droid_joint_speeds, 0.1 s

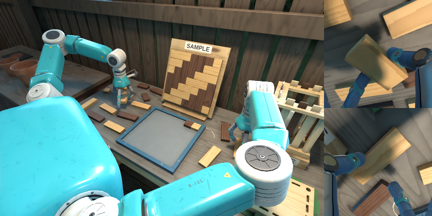R joints 99 47 -81 65 102 -91 -82, 596 -232 61, 0 0 -100, -50 86 0, 43, tips 0 -28 123, 96 0 108, 0 28 123, -96 0 108. L joints 114 89 -102 125 -73 77 11, 384 325 56, 0 0 -100, 73 -68 0, 32, tips 0 23 124, 91 0 113, 0 -23 123, -92 0 112. Torso joints 292. Base. Camera 84 -448 588, 45 65 -60, 81 -59 -4

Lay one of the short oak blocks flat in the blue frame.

[0.00, -0.01, 0.00, 0.00, 0.00, 0.00, 0.00, 0.66, 0.000, 0.000, 0.000, 0.000, 0.000, 0.000, 0.000, 0.000, 0.000, 0.000, 0.000, 0.000, 0.04, -0.72, 0.13, -0.25, 0.17, -0.10, 1.06, 0.86, 0.000, 0.000, 0.000, 0.000, 0.000, 0.000, 0.000, 0.000, 0.000, 0.000, 0.000, 0.000, 0.002, 0.000, 0.000, 0.00]
